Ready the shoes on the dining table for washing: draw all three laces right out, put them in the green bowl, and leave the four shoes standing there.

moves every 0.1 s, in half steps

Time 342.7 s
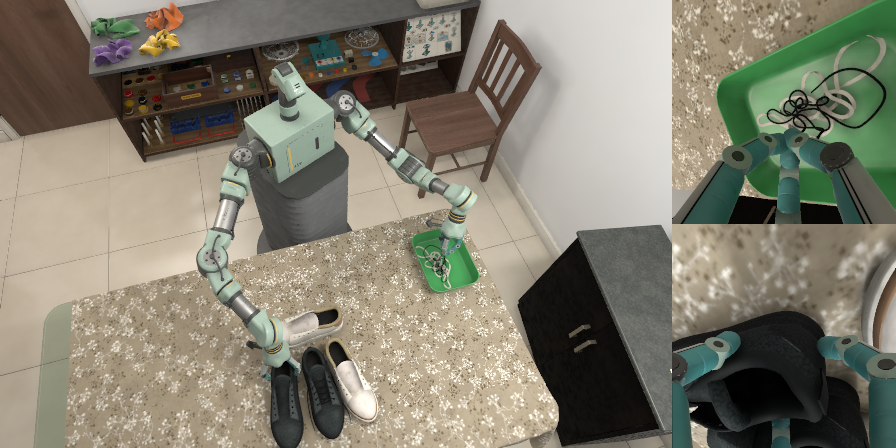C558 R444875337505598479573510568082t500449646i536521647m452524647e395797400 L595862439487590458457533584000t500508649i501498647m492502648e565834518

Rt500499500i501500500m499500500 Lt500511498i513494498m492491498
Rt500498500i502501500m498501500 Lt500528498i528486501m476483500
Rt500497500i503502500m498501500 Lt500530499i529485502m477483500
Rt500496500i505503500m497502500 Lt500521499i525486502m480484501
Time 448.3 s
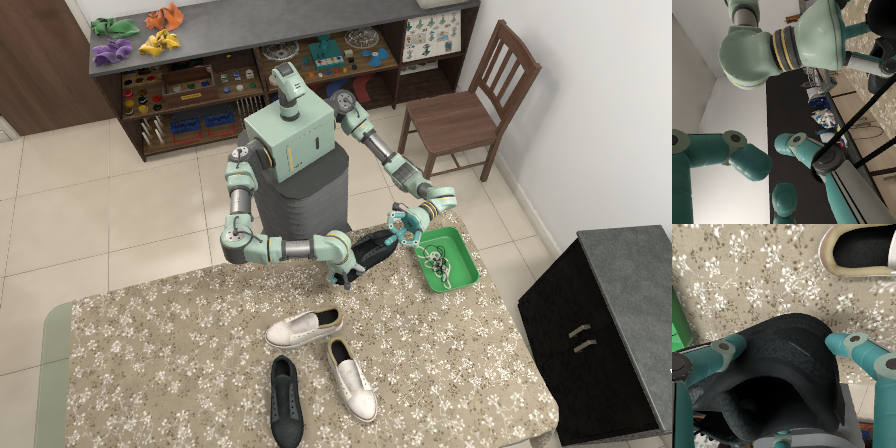C558 R499829406513598516405507530087t500454646i542525646m447529646e421770400 L532782407423501436482596522010t500499646i516490609m483491608e558822499

L509478497
L508478496503500499500t500499500
L508480496
L508478496503500499500
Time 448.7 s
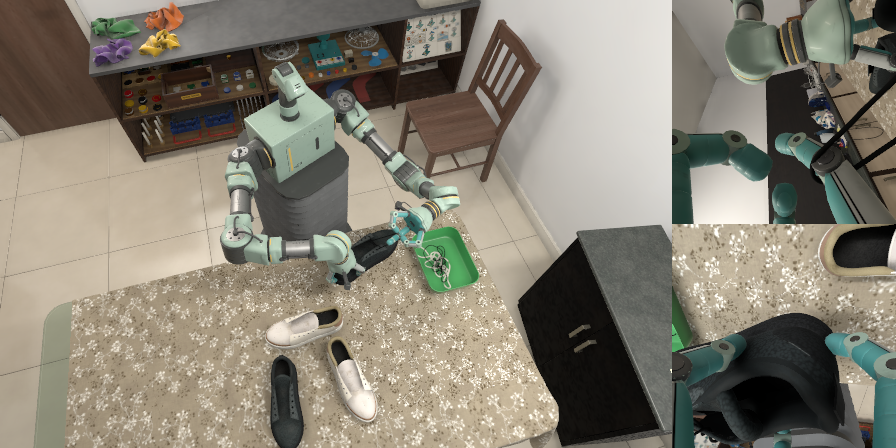C558 R499829406513598516405507530087t500454646i542524646m447529646e421770400 L534780405423501437482596524009t500500647i516490609m483491608e558818498

L509478497
L510480495502500501500
L510480495502500501500
L510478495
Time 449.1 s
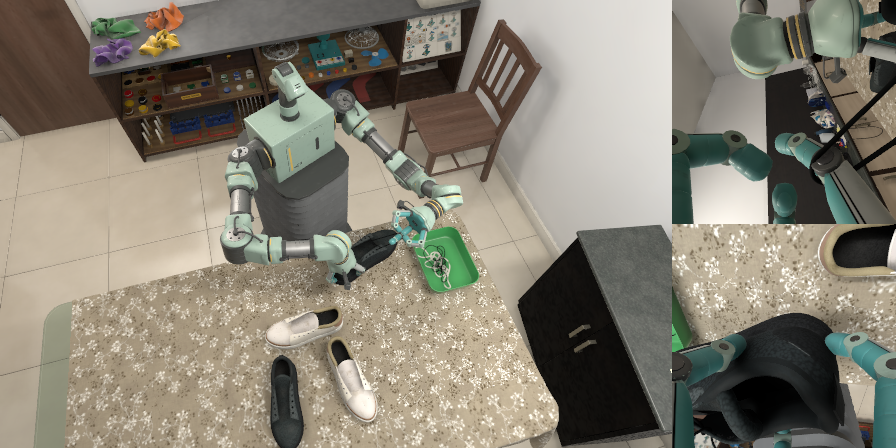C558 R499829406512598516405507530087t500454646i542524646m447529646e421770400 L535777404423502437482595525010t500500647i516490609m483491608e559815496

L509478497503500499500
L508478496
L511480499503502497500
Rt499524494m539476491 L527488513507504490500
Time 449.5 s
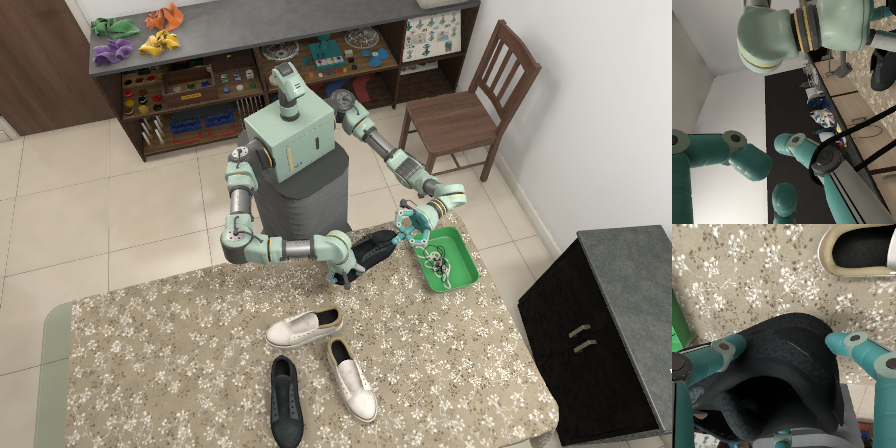C558 R499830406512598516405507530087t500454646i542524646m447529646e421770400 L537774403423503437482595526010t500499646i516490609m483491608e559811495

L549498531513508479500t500501500
L571506546519510466500
L584510559524512459500
L590512565527512456500
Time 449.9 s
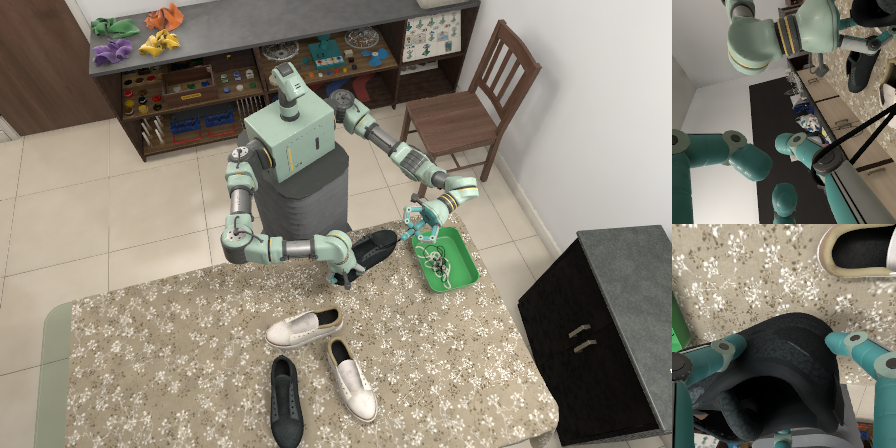C558 R499830406512598516405507530087t500454646i542524646m447529646e421770401 L545776408421518441496594534009t500500646i516490609m483491608e564800497

R501492503501498498500 L594512568527514454500
R506474500501494498500 L592514567528514452500
R512454495501488498500 L590514571526514452500
R519432494501484498500 L589518581522510457500
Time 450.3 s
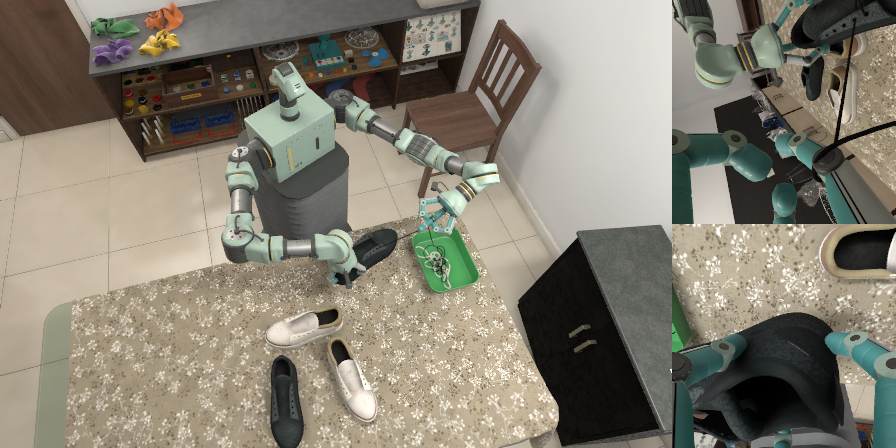C558 R500827406512598516404507527087t500454646i542524646m447529646e422769401 L559779417424544451520586546009t500500646i516490609m483491608e566781499

R522420490501480496500t499524494i475488494m537476492 L589522596519508462500
R526414492503480497500 L588528611513504466500
R528410492503478497500 L588534623509500471500
R528410490503478497500 L586538631506498475500
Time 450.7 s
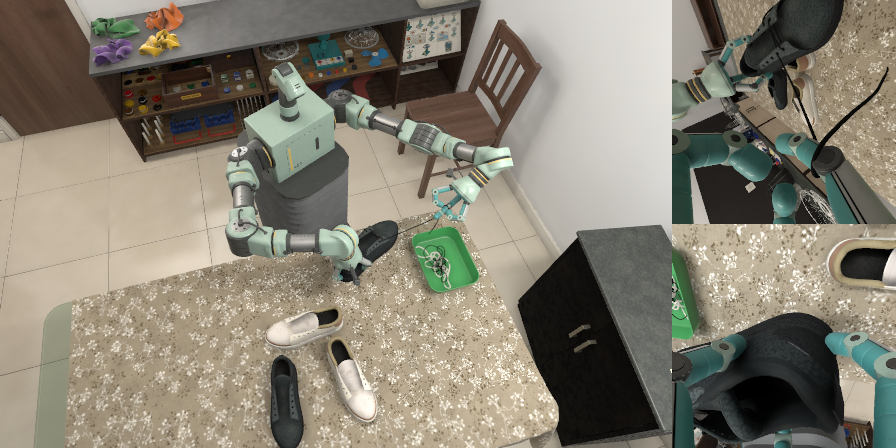C558 R503816404511598518402508518087t500454646i542524646m447529646e427762403 L573783431433561458537577552009t500500646i516490609m483491608e571776506

R528410490501476498500 L585540635505498477500
R526410490501478498500 L581540633505498477500e559530610
R525410489501478498500 L579538633504498476500e554518614
R524410491501478496500 L582540631503498478500e545510613
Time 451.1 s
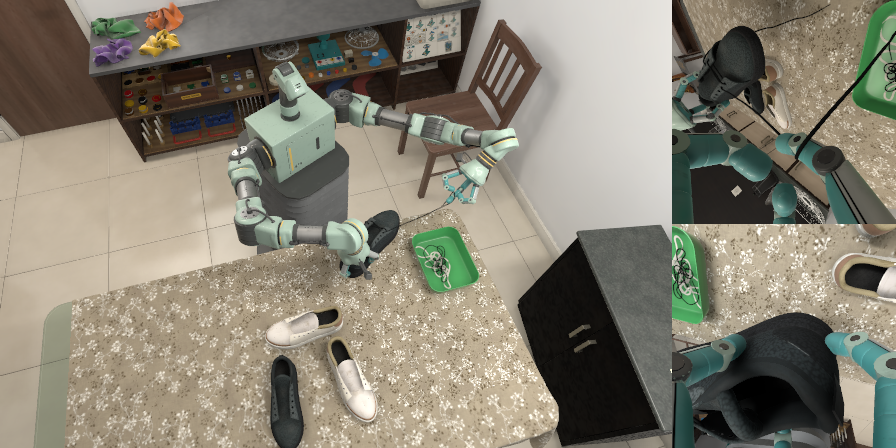C558 R508803402509598519400508506087t500454646i542524646m447529646e434754407 L587790451442570458545571554009t500500646i516490609m483491608e581783523

R524410491501478496500 L582540631503496478500e538510611
R524410491501476496500 L585542633503496478500e530506609
R525410489501476496500 L583540632505496478500e522502602
R525412489503478497500 L582538631505498478500e515490602
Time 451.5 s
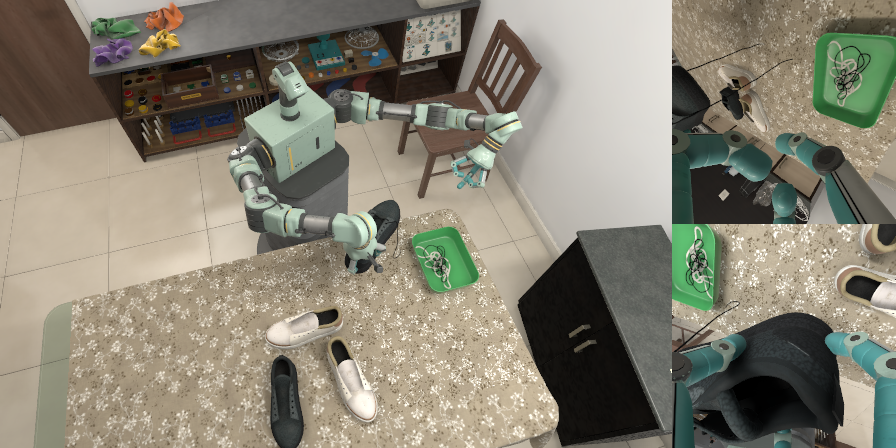C558 R512790401508598520401509494087t500454646i542524646m447529646e442747414 L600796471451576458552564556009t500500646i516490609m483491608e587784542

R525414489503478499500 L578536628505498478500e510490594
R520424492503480499500 L573532620505498478500
R515434492503484499500 L567530610504498480500
R511448497501488496500 L557528596504498482500
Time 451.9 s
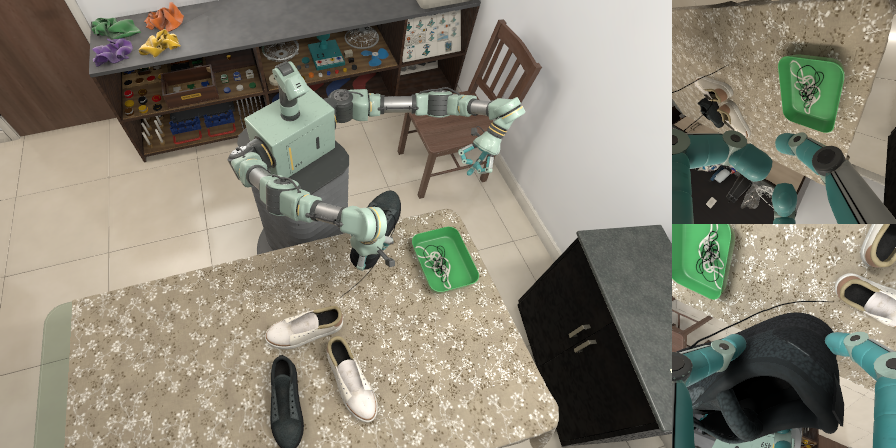C558 R516779398505597522402509483087t500454646i542524646m447529646e457743424 L612802489460582459558557558009t500500646i516490609m483491608e588783556

R506464502499492496500 L546524580502498486500
L533516559
L518508535502500494500
R490498505
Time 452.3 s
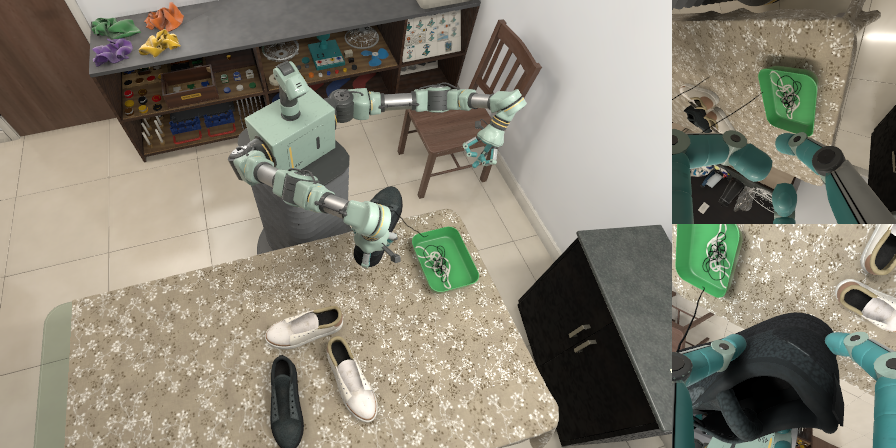C558 R518774398506597522403510480087t500454646i542524646m447529646e466745430 L619806499465584459560554559009t500500646i516490609m483491608e588784562

L500498506
hold
Rt499524494i475489494m537475491
hold
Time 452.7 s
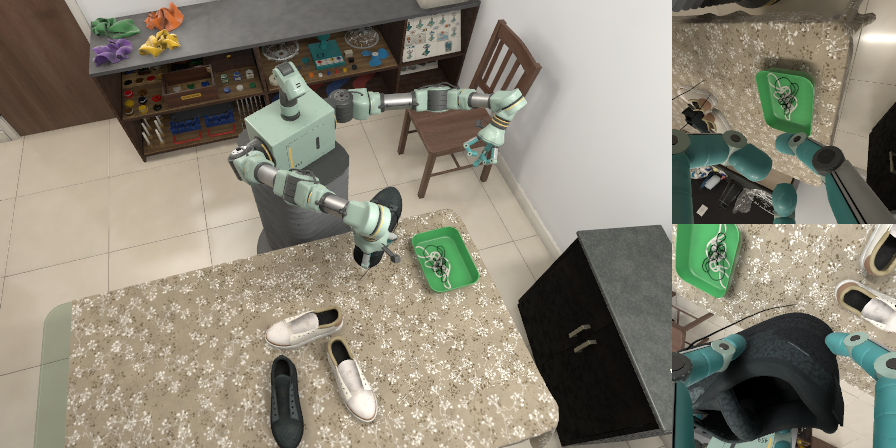C558 R518774398506598521403510480087t500454646i542524646m447529646e467745430 L620806500465585460561553559009t500500646i516490609m483491608e588784562

hold
Rt499524494m536476492
L494496500
Re496502494 L492496499
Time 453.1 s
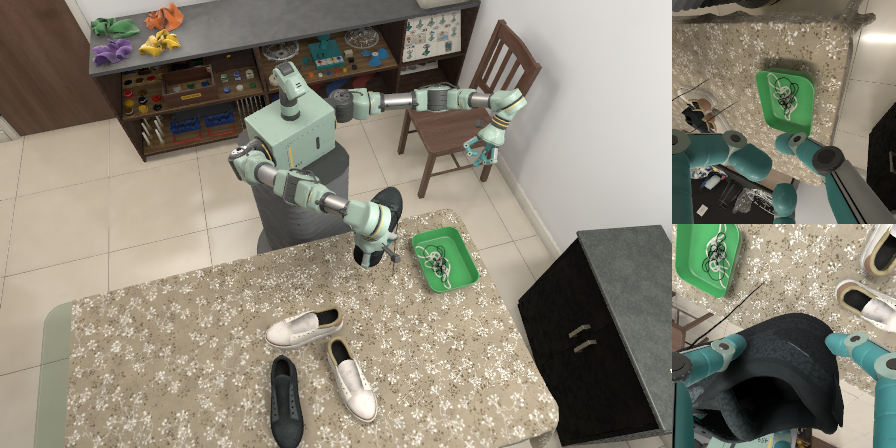C558 R518774398506598521403510480087t500454646i542525646m447529646e467745430 L620806500465585460561553559009t500500646i516490609m483491608e588784562

L492496499
hold
hold
R491500508503500499500
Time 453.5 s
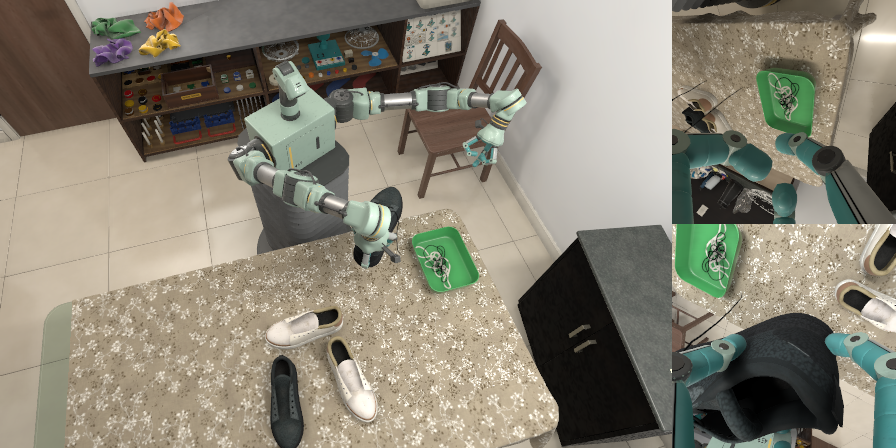C558 R518774398506598521403510480087t500454646i542525646m447529646e466745429 L619806500465585460561553559009t500500646i516490609m483491608e588784563

L496496501
hold
hold
hold
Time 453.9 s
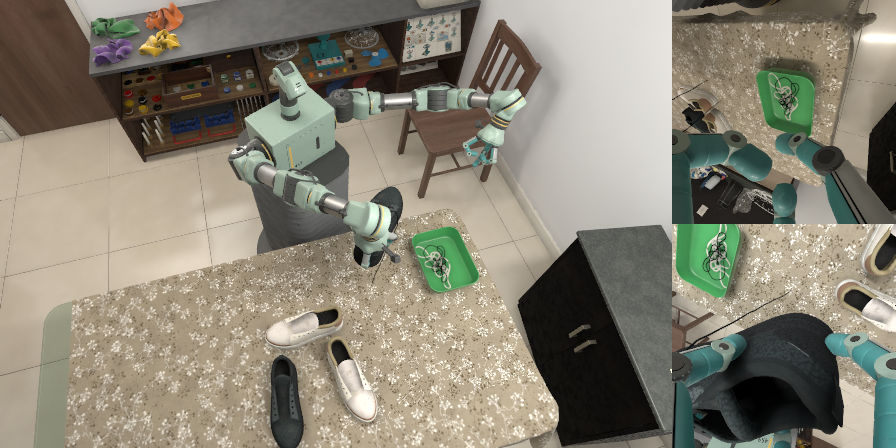C558 R518774398506597522403510480087t500454646i542525646m447529646e467745430 L619806500465585460561553559009t500500646i516490609m483491608e588784563

hold
Lt500504502i501500504m499499504
Lt500524508i508496521m492495521
Lt500548508i529484536m471483536
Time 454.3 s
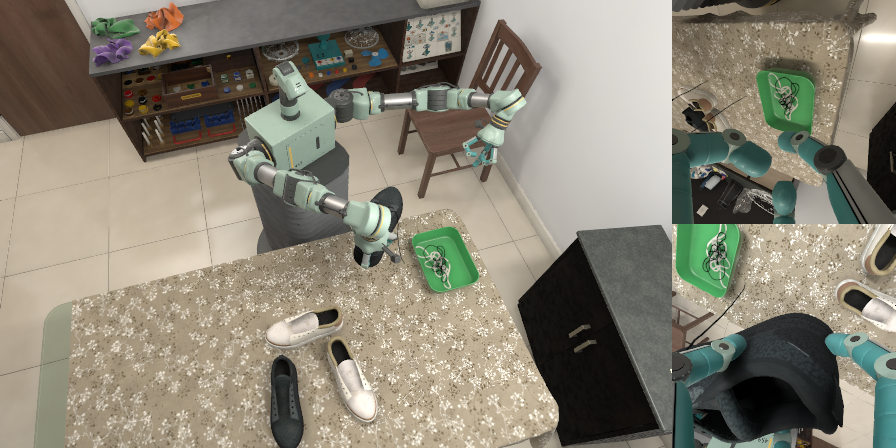C558 R518774398506597522403510480087t500454646i542525646m447529646e467745430 L619806500465585460561553559012t500503648i517490611m483490611e588784563

Lt500566501i543475533m457475533
Lt500556493i545474516m455474516
Lt500535491
Li513492498m487492498
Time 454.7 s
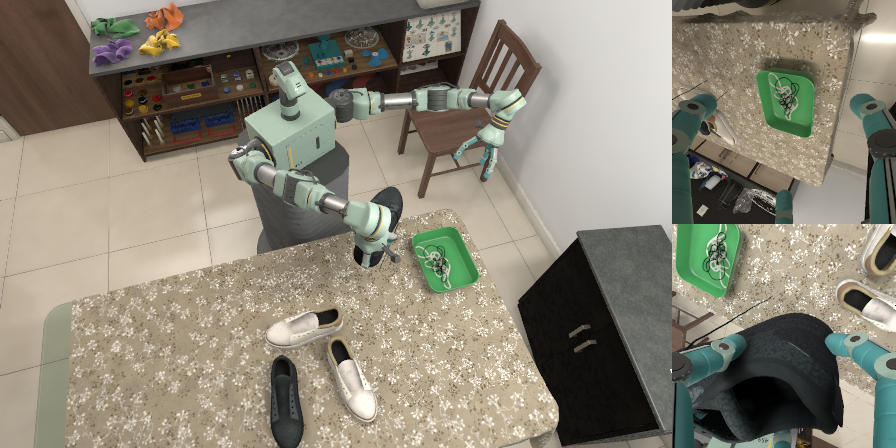C558 R518774398506597522403510480087t500454646i542525646m447529646e467745430 L619806500465585460561553559138t500577649i567462648m433462648e588784563

hold
hold
Lt500501500
hold
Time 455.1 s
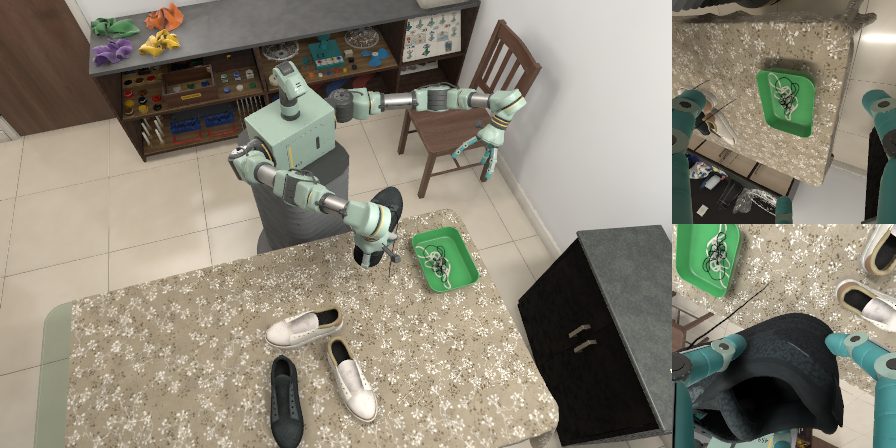C558 R518774398506597522403510480087t500454646i542525646m447529646e467745430 L619806500465585460561553559142t500582646i570459647m429459647e588784563

hold
L475504488496498501500t500491500i494504500m507504500
L452512474491496501500t500487500i490506500m510506500
L421524453484494503500t500489500i491506500m510506500
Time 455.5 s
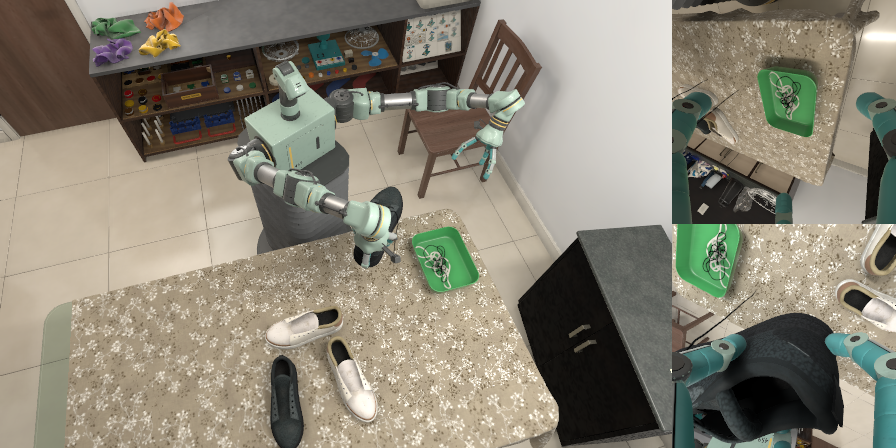C558 R518774398506597522403510480087t500454646i542525646m447529646e467745430 L617806499465584459560554559132t500574647i564463647m436463647e588786564

L396532439479494506500t500492500i491505500m509505500
R489500507 L380538428475494507500t500494500i491505500m510506500
L372542423472492508500t500495500i491505500m510506500
L370544420470492507500t500495500i491505500m510506500
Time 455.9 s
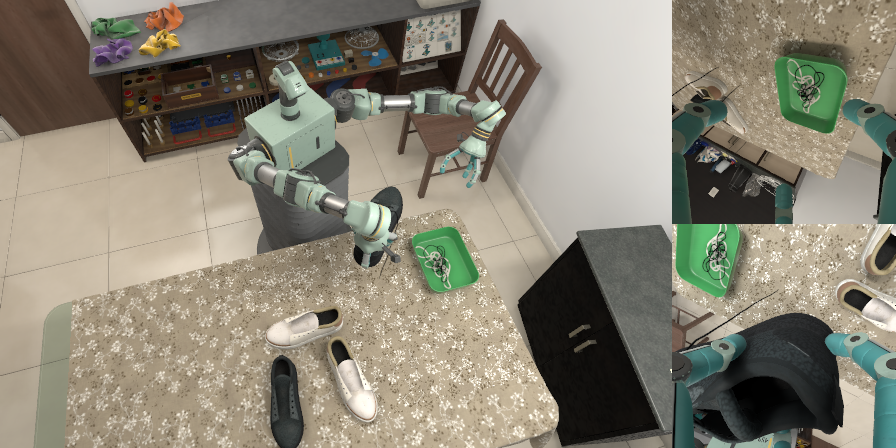C558 R518774398506597522403510480087t500454646i542525646m447529646e467745430 L604811490465579450557560556111t500565647i555468647m446469647e587797571

L368544420470492509500t500493500i491505500m510506500
L368544420470492509500t500492500i491505500m510506500
L366544419470492509500t500492500i491506500m510506500
L366544419470492509500t500492500i490506500m510506500
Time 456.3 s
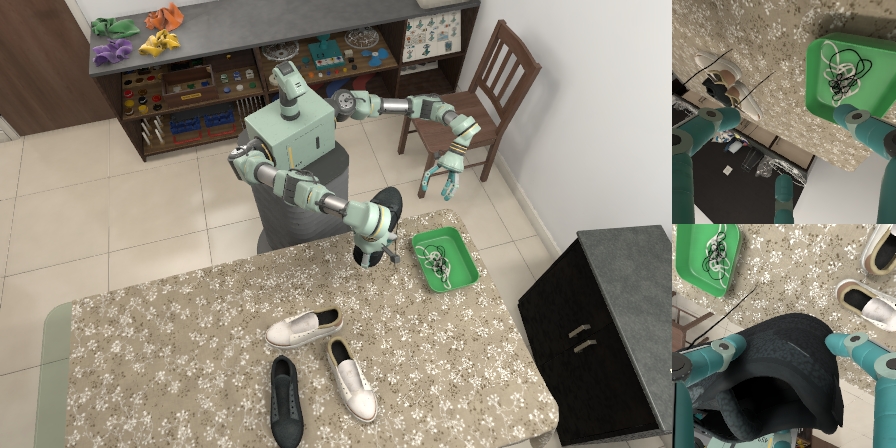C558 R518774398506597522403510480087t500454646i542525646m447529646e467745430 L585818477465570438553570549088t500557647i544474647m458476647e585808574

L366542419472492510500t500492500i490506500m511506500
L368542422472492510500t500492500i489506500m511506500
L373540425472494508500t500489500i489506500m510506500
L393534436477494507500t500488500i493504500m505503500
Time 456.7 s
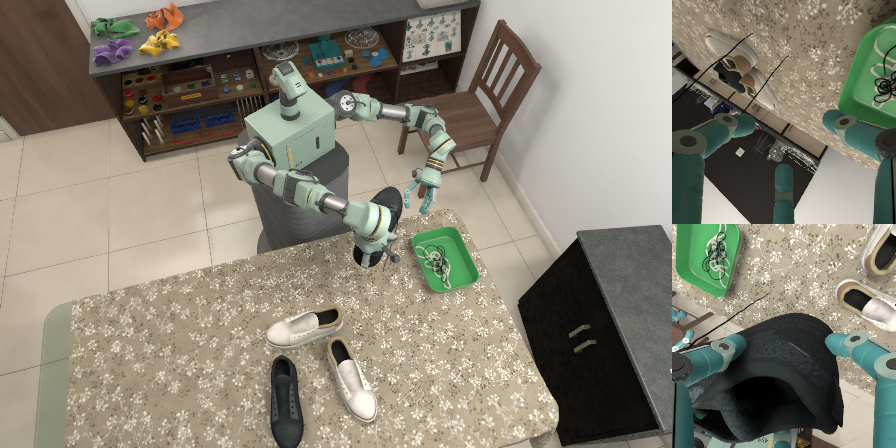C558 R518774398506597522403510480087t500454646i542525646m447529646e467745430 L564826463465557426547579539059t500545647i531482647m472484647e582820571

L415524451482496505500t500488500i494503500m504502500
L445514470488496505500t500487500
L469506484493498502500t500494498i490506497m509505497
Lt500497500i499501500m501500500
